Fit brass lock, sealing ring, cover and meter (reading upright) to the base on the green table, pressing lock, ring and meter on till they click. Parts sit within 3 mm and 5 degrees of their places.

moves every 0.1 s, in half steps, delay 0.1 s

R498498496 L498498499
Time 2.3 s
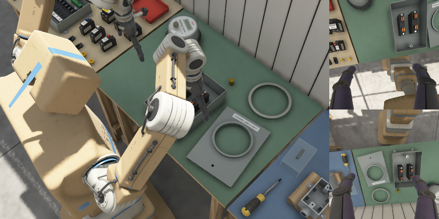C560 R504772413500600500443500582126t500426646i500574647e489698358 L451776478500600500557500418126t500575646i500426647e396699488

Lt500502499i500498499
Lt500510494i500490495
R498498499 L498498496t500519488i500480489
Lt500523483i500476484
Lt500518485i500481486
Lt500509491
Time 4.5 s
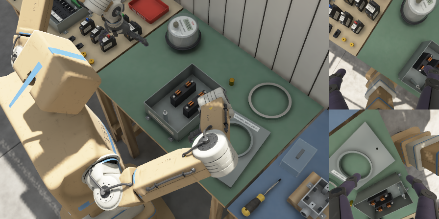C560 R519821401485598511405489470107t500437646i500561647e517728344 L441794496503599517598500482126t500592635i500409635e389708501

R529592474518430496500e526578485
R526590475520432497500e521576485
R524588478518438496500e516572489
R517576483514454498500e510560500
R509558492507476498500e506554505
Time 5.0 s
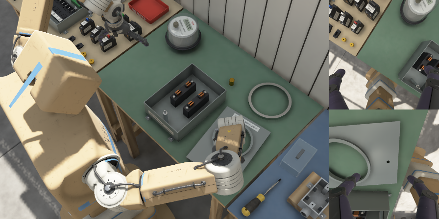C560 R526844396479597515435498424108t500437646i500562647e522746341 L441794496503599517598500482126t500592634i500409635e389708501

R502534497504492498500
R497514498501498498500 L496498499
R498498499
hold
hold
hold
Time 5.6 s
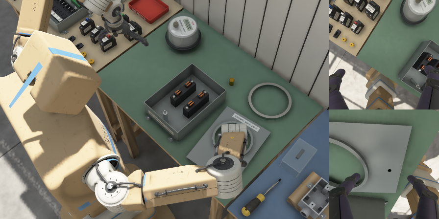C560 R526849395479597516438500421108t500437646i500562647e522751341 L441794496503599517598500482126t500592634i500409635e389708501

hold
R496494499 L497496498
hold
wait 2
R498514499
R499532502
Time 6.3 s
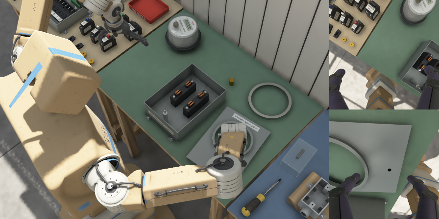C560 R526849396479597516438500421108t500437646i500562647e522751341 L441793496503599517598500482126t500592634i500409635e389708501

R499540502
R497536500
R498520499
hold
hold
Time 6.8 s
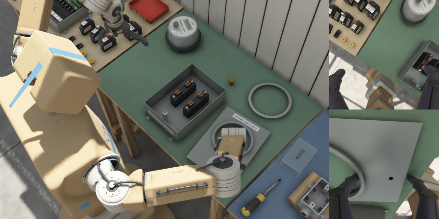C560 R526857396479597516438499421108t500437646i500562647e522756343 L441793496503599517598500482126t500592634i500409635e389708501

Rt500508500i500495500
Rt500514500i500489500
Rt500512500i500489500
Rt500505500i500496500
R497498498t500510501i500477500
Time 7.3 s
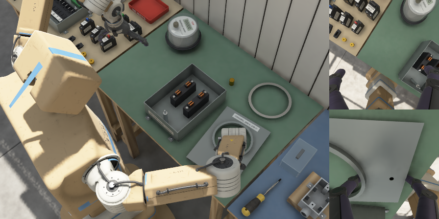C560 R526857396479597516438500421092t500446646i500556647e522756343 L441793496503599517598500482126t500592634i500409635e389708501

Rt500528499i500452493
Rt500543493i500435481
Rt500544492
Rt500548489i500435477
hold
hold
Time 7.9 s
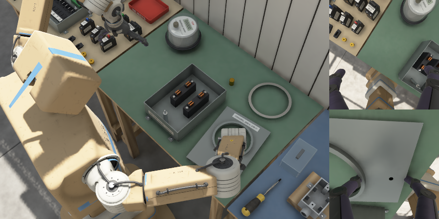C560 R526857396479597516438500421088t500447646i500553647e522756343 L441793496503599517598500482126t500592634i500409635e389708501

R498474499t500546490
R497450498
R494424505t500544491i500436479
R489408512
R482404521504502498500
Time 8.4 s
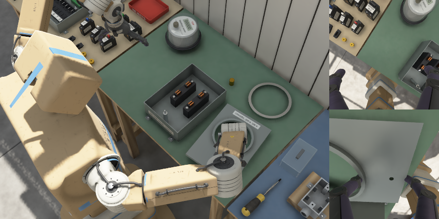C560 R525845397479597515438498422089t500447646i500553647e522749341 L441793496503599517598500482126t500592634i500409635e389708501

R474416525t500543491i500437480 L496498499
R466430537503502500500
R458440546501504498500
R451454553
R443466560504504498500e488484543
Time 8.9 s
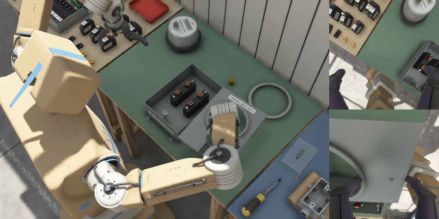C560 R517829406479597515436498424089t500447646i500553647e520740345 L441793496503599517598500482126t500592634i500409635e389708501

R433476570504506498500e484490555
R431484573504508498500e480498565
R426490580504506498500e476504569
R425490581505506496500e470506575
R426492580504506498500e464508576
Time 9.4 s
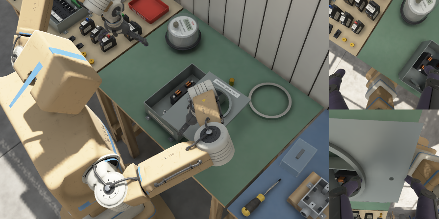C560 R499826426480597516431498427089t500447646i500553647e515740363 L440794496503599517598500482126t500592634i500409635e389708501

R426492580504508498500e460510575
R427494575504508498500e453510574
R433494570505506496500e450506568
R452504549e462510549
R474512525505502496500e477512528
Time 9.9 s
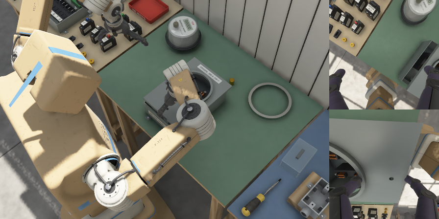C560 R482827445481597517428498431089t500447646i500553647e503742381 L440793497503599517598500482126t500592634i500409635e389708501

R492512507
hold
hold
hold
hold
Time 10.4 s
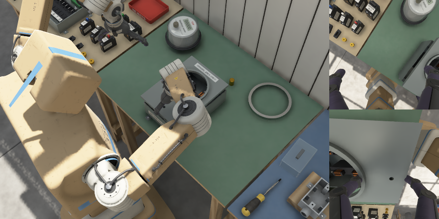C560 R481829446481597518427499432089t500447646i500553647e502743382 L440793496503599517598500482126t500592634i500409635e389708501

hold
R501494496505500496500
R502494494
hold
hold
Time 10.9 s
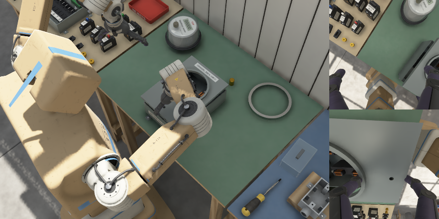C560 R482829446482596519427500432089t500447646i500553647e503743381 L440793496503599517598500482126t500592634i500409635e389708501

R500494497502500497500
hold
R501502498
R500518500502500494500
R500532500500500493500
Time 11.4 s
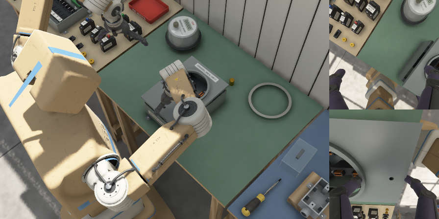C560 R482831446483597519427500432089t500447646i500553647e503744382 L440793496503599517598500482126t500592634i500409635e389708501

R498534499
R500530497
R501526496
R502518497
R500506497
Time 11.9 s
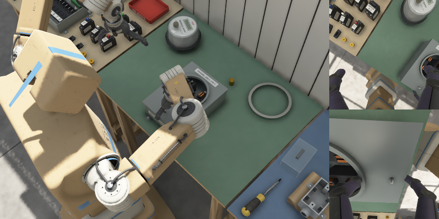C560 R482840446484597518427500432089t500447646i500553647e502750384 L440794496503599517598500482126t500592634i500409635e389708501

hold
hold
Rt500542492i500438481
R500498497500500500500t500522499i500466497
Rt500501500i500500501
Rt500498500i500502500
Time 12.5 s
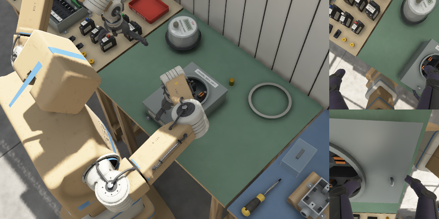C560 R482840446483597517427500432091t500447646i500554647e501750384 L440793496503599517598500482126t500592634i500409635e389708501

Rt500496500i500503500
Rt500489500i500508500
R500498497t500491500i500509500
Rt500496500i500505500
Ri500499500
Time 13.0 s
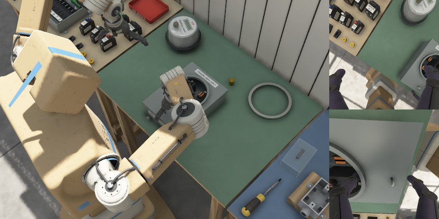C560 R482840446484597518427500432110t500436646i500563647e501750384 L440794496503599517598500482126t500592634i500409635e389708501

R499486494t500502500
R500464493
R510444480500496497500t500511500i500491500
R524432458499490492500t500511500i500489500
R535434436497482488500t500508501i500486501
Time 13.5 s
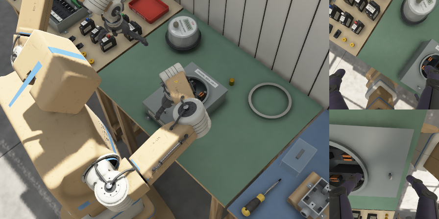C560 R484831443486598517429502429092t500446646i500555647e504743380 L440794496503599517598500482126t500592634i500409635e389708501

R544440420495478486500t500497500i500498500
R550444412493476485500t500497499i500499499
R552444409492476484500t500499499e519442440
R552446409490476483500t500503500e512440439
R550446408489476484500t500519500i500474498
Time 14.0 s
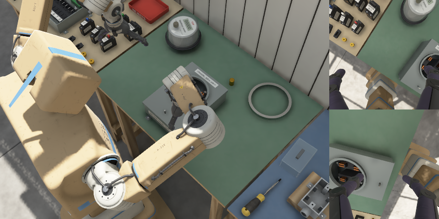C560 R497817421497599511446508416087t500446646i500550646e510728364 L440793496503599517598500482126t500592634i500409635e389708501

R552446409491476486500t500503500i500501500
R553446408489474484500i500505500
R553446408488474486500
R552446409488474486500e483444435
R549446410488476486500e477444436
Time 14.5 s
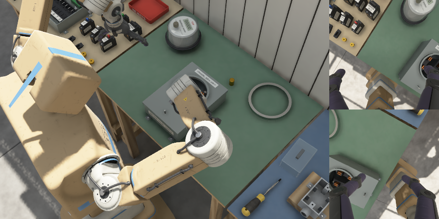C560 R510804399508600504466506406083t500449646i500549647e511716345 L440793496503599517598500482126t500592634i500409635e389708501

R548446411488476486500e479454437
R541454424488480489500e484470448
R534464440489484492500e480472463
R521476461492490494500e481478481
R507488483e490486497
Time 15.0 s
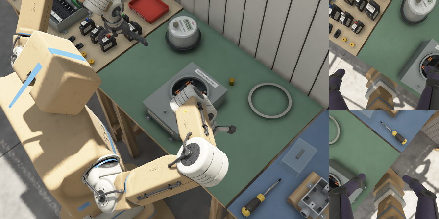C560 R520794382516599498482501402084t500449646i500550647e506707332 L440793496503599517598500482126t500592634i500409635e389708501

hold
R498498499
hold
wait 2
R496498499
hold
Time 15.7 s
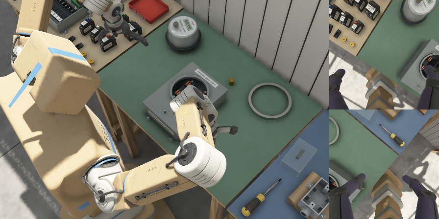C560 R520793381517599497482500402084t500449646i500550647e505706332 L440793496503599517598500482126t500592634i500409635e389708501

hold
hold
B502500496
B508500484
B517500467
B526500451
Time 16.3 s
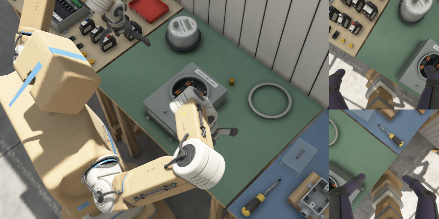C560 R522793378517598496478500402084t500449646i500550647e505706330 L447793496504599517597500477126t500592634i500409635e397708503

L504498501500498500500 B533499438
L501498498 B537499430
B537499428
B536499430
B531499441
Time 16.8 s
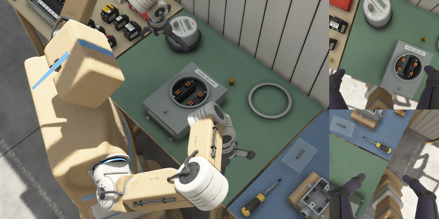C560 R533794360515599492456500410084t500449646i500550647e504706317 L488794492508599515590500456126t500592634i500409635e440708511

B525500452
R496496499 B517500469
B508500486
hold
hold
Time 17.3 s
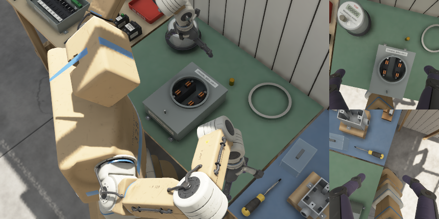C560 R536793351515599491447500415084t500449646i500550647e503706311 L504793488509599515585500447126t500592634i500409635e457708511

hold
hold
hold
hold
hold
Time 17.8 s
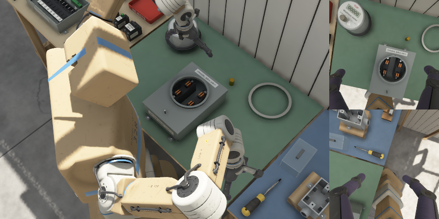C560 R536793352514599491447500415084t500449646i500550647e503706312 L504794488509599515585500448126t500592634i500409635e458708511

E503500
E522498
E552496
E582494
E599493
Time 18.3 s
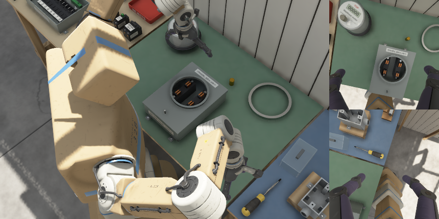C560 R536793352515599491447500415084t500449646i500550647e503706312 L503793488509599515585500448126t500592634i500409635e458708511

E594493
E566495
hold
hold
hold
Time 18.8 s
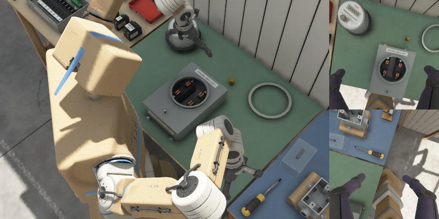C560 R536793352515599491447500415084t500449646i500550647e503706312 L503793488509599515585500448126t500592634i500409635e458708511

hold
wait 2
L495506520499502501500
L494516544497504503500
L492526570497506503500
L491532588494506503500
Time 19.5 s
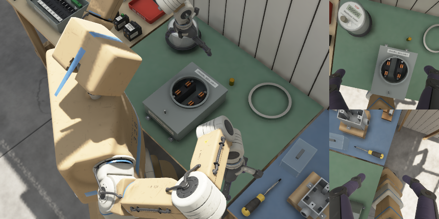C560 R536793352515599491447500415084t500449646i500550647e503706312 L503796493508599513584500446126t500592634i500409635e455712516

L490536598494506503500
L489538602496508504500
L490536598496508504500e477532533
L489538599496508504500e480530527
L489536599496508504500
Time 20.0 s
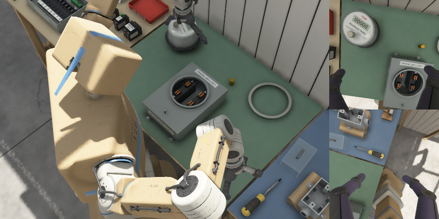C560 R536793352515599491447500415084t500449646i500550647e503706311 L501806518504600507580501441126t500592634i500409635e447721528

L490538601496508504500
L492536599496508502500e502542518
L491536596496508502500e510546515
L491538591496508502500e521546509
L492538578497508503500e530546503
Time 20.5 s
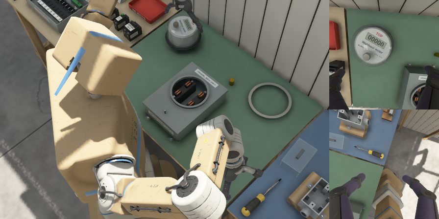C560 R536793352515598491447500415084t500449646i500550647e503706311 L499816544501600501576500435126t500592634i500409635e448732532

L496538551
L498534520
L500520503
L500506497
hold
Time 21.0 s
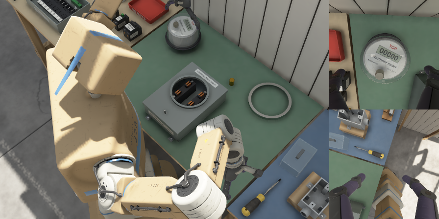C560 R536793352515599491447500415084t500449646i500550647e503706311 L498825553500600500574500433126t500592634i500409635e451738533

L497496497500500500500
L497496497
hold
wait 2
L500494494
hold
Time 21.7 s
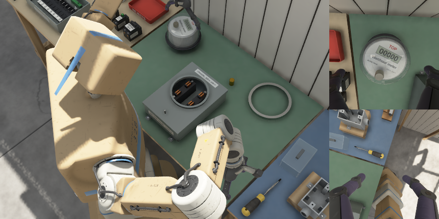C560 R536793352515599491447500415084t500449646i500550647e503706312 L498825553500600500574500433126t500592634i500409635e451738533

hold
L498496496
hold
hold
L497512497t500497502i500504503
L497528497t500486507i500521510e509530503
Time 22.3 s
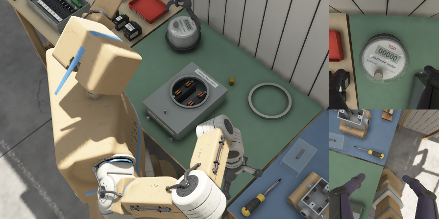C560 R536793352515599491447500415084t500449646i500550647e503706312 L499826553500600500574500433126t500592634i500409635e451738533

L497536497t500494503i500509505e509532503
L497536497t500483508i500528510
L500532497t500506497i500490495
L500526497e507526501
L498516496t500511495i500484493
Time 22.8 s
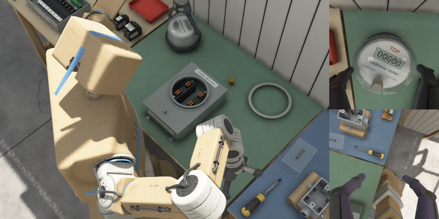C560 R535793352515598491447500415084t500449646i500550647e503706311 L499835553500600500574500433126t500585638i500417640e452745533

L497506497i500493496
Li500498499
Lt500487509i500507505
Lt500486509i500511508
Lt500486508i500512508
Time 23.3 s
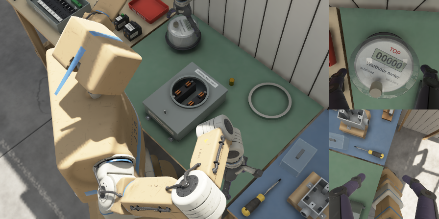C560 R536793352515599491447500415084t500449646i500550647e503706311 L499836553500600500574500433126t500580643i500415640e452746533

Lt500492502i500513506
Lt500498500i500506502
Lt500482505i500531508
Lt500463507i500557506
Lt500452506i500571501
L497496497t500453506
Lt500452506i500572501
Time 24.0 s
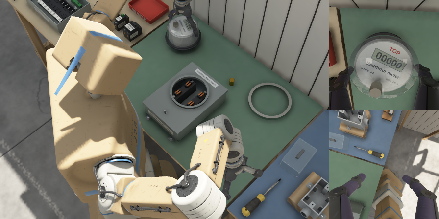C560 R536793352515599491447500415084t500449646i500550647e503706312 L499836553500600500574500433126t500576644i500423644e452746534

hold
hold
L497474497
L497450494
L501424484501498499500
L501408470500496500500
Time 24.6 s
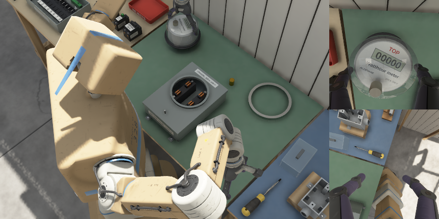C560 R536793352515598491447500415084t500449646i500550647e503706311 L499831553500600500574500433126t500576645i500422644e450742534

L501414452500494500500
L504428435500492500500e498460490
L503448418500488500500e500460489
L504462405499486501500e508464486
L505470389499486501500e514466483
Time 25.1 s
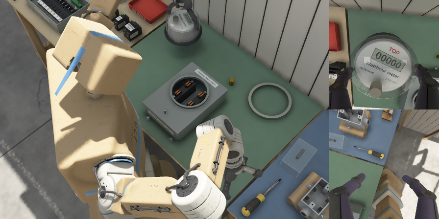C560 R536793352515599491447500415084t500449646i500550647e503706311 L500814538501600500579500439126t500576645i500422644e447732533

L505474384499484501500e519468480
L505478384500484500500e528474477
L506478382499484499500e534470469
L505478384497484500500e540468463
L505476384497484500500e544470459
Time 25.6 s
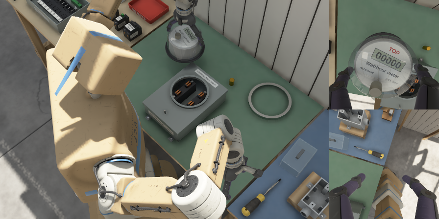C560 R536793352515599491447500415084t500449646i500550647e503706312 L501810510501600501587500451126t500576645i500422644e453725527

L507478382497484500500e551478455
L507478382497484500500e552480450
L505478384499484501500e554480443
L505480384499484501500e555482439
L504490394497486500500e551490441
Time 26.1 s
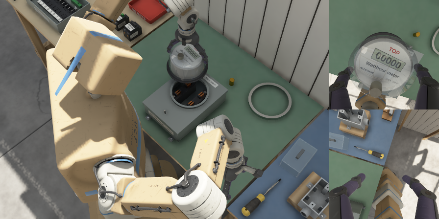C560 R536793352515598491447500415084t500449646i500550647e503706312 L503806482500600501593500464126t500576645i500422644e465719514

L502502414497488500500e544500451
L501516446e533512468
L501524476e524518487
L498518493499500499500e513514495
Le504506498
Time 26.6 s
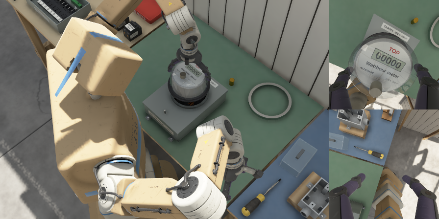C560 R536793352515599491447500415084t500449646i500550647e503706312 L504810467500600500596500471126t500576645i500422644e473721507

hold
L497492500
L497496500
L499506501
L500518503499500499500
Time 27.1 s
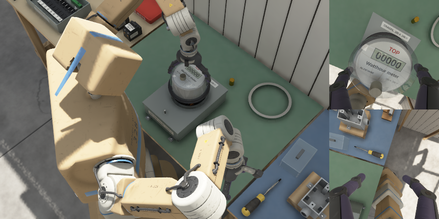C560 R536793352515599491447500415084t500449646i500550647e503706311 L504811467500600500596500471126t500576645i500422644e473722507

L499524501
L497526500
L497522500
L499516499
L499506499
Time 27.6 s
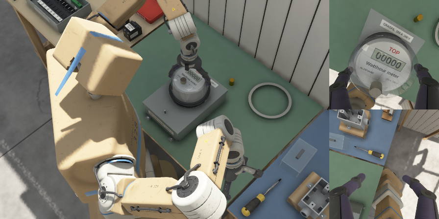C560 R536793352515599491447500415084t500449646i500550647e503706311 L504819467501600499596499471126t500576645i500422644e475727508

hold
hold
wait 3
L496494502
hold
hold
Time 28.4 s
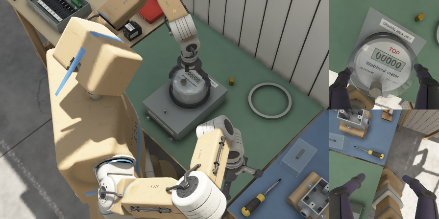C560 R536793352515599491447500415084t500449646i500550647e503706311 L504820467501600499596499471126t500576645i500422644e475728508

hold
L497500500
L497508500
L497512500
L499518501
